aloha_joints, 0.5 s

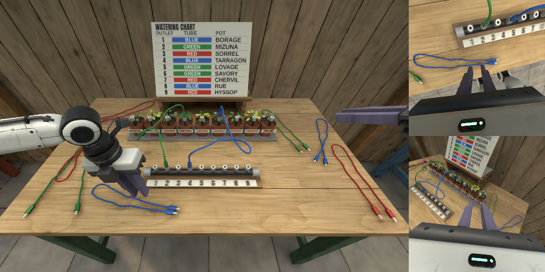R joints 42 98 -46 110 123 -33 -35, 514 -379 287, 70 45 -56, 54 -84 0, 24. L joints 87 56 -100 117 89 -72 57, 387 191 102, -3 -17 -99, -6 -98 17, 24. Torso joints 404. Base. Head 0 45. Camera 151 0 575, 70 0 -71, 0 -100 0
[1.515, 0.971, -1.749, 2.045, 1.547, -1.254, 1.001, 0.19, 0.733, 1.715, -0.806, 1.927, 2.148, -0.574, -0.616, 0.19, 0.404, 0.000, 0.000, 0.000, 0.001, 0.792]

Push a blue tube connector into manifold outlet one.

[1.412, 1.076, -1.732, 1.969, 1.767, -1.022, 1.428, 0.19, 0.734, 1.715, -0.802, 1.927, 2.145, -0.578, -0.609, 0.19, 0.402, 0.000, 0.000, 0.000, 0.001, 0.792]
